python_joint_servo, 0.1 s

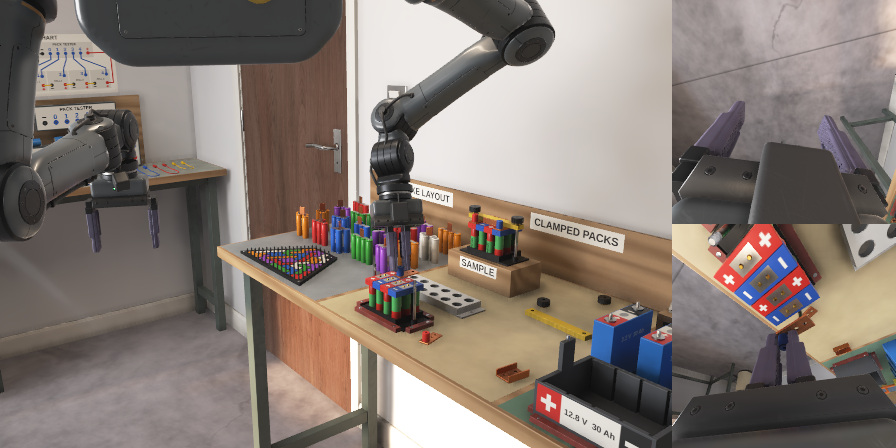R joints 52 63 -101 113 -68 -15 -38, 188 -317 124, -38 3 -93, -9 -100 0, 13. L joints -27 7 -14 130 0 -102 15, 261 187 184, 0 0 -100, 0 -100 0, 94. Torso joints 720. Base. Camera -907 2 523, 95 -17 -27, -18 -98 -2
right.servo_j([0.910, 1.095, -1.762, 1.965, -1.188, -0.260, -0.662])
right.gripper.move(0.013)
left.servo_j([-0.473, 0.124, -0.236, 2.266, 0.000, -1.779, 0.265])
left.gripper.move(0.094)
torso.move(0.720)
base.move(0.000, 0.000, 0.000)

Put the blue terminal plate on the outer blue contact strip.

right.servo_j([0.891, 1.056, -1.761, 1.916, -1.164, -0.260, -0.660])
right.gripper.move(0.006)
left.servo_j([-0.473, 0.123, -0.236, 2.266, 0.001, -1.778, 0.264])
